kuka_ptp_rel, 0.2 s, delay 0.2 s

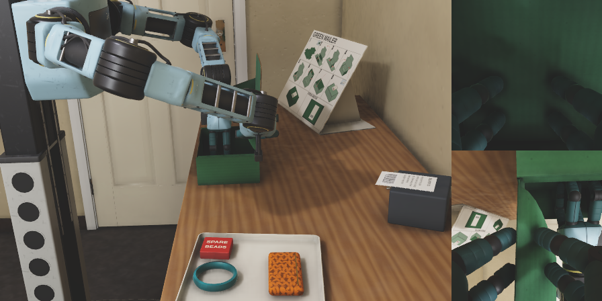R joints 84 52 -110 88 -16 49 -10, 490 -93 135, -2 90 -44, -100 -1 2, 13, tips 19 -15 129, 19 14 129, -19 24 130, -19 -16 129. L joints 77 25 -103 103 -106 75 -9, 393 44 18, 0 0 -100, 0 -100 0, 40, tips 19 28 131, 19 -28 131, -19 -28 131, -19 28 131. Torso joints 722. Base. Camera 460 -1335 534, -4 94 -34, 100 2 -5

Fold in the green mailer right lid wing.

R: PTP_REL {A1 -0.12, A2 -0.27, A3 0.07, A4 -0.21, A5 0.02, A6 -0.07, A7 0.00}
R: GRIP(0.0)
R: SET_thumb({thumb_x 0.0, thumb_y 2.4, thumb_z -0.6})
R: SET_index({index_x 0.0, index_y -3.8, index_z -1.4})
R: SET_middle({middle_x 0.0, middle_y -3.5, middle_z -1.1})
R: SET_ring({ring_x 0.0, ring_y 4.0, ring_z -1.1})
L: GRIP(25.3)
L: SET_thumb({thumb_x 0.0, thumb_y -0.9, thumb_z -0.3})
